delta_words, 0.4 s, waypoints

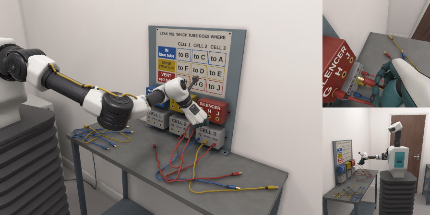R 175 449 987, 13 79 59, 73 33 -60, 0, tips 17 36 106, 20 54 108, 6 45 63, -10 43 56, -22 42 51. Base. Camera 636, 0 36 93, 100 -1 0

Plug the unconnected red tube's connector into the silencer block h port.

R right 5 down 17 away 9 tipaway 1 open 1t501507496i500493496r500500500l501499501 B500500500
